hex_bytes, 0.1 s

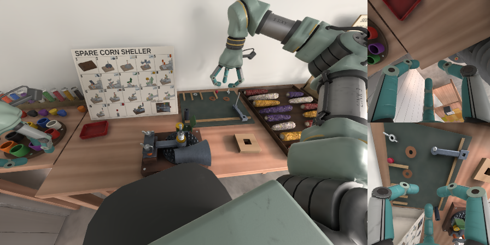R 181 288 492, 1 100 -1, -26 -1 -97, 39, tips 0 -30 137, 23 13 130, -23 13 130. L -386 282 164, -1 100 1, 99 1 11, 45, tips 0 30 146, 27 -15 147, -26 -16 146. Base. Head -22 47. Camera 430, 0 73 68, 100 0 0

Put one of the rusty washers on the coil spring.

86D72483380A8127D9ADA8007E9810800800800800800800800800800800800800AEE800800800800800800800800800800800800800800
